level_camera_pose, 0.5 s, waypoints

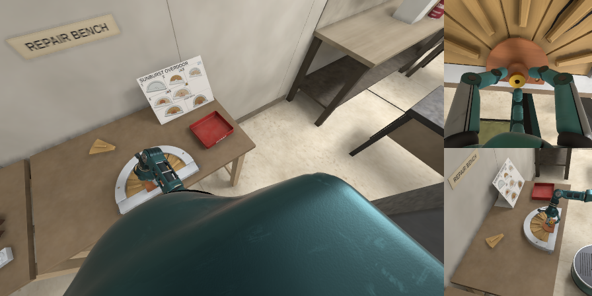R -343 808 277, 1 100 -1, 99 -1 15, 44, tips 0 -30 153, 26 15 152, -27 15 152. Base. Head -37 61. Camera 1719, 0 87 49, 100 0 0
R414702319501600499599499515044t500500500i500500500m500500500 B500500500 E500500

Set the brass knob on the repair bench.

R414702319500600500595500468024t500510500i492496500m509495500 B501500500
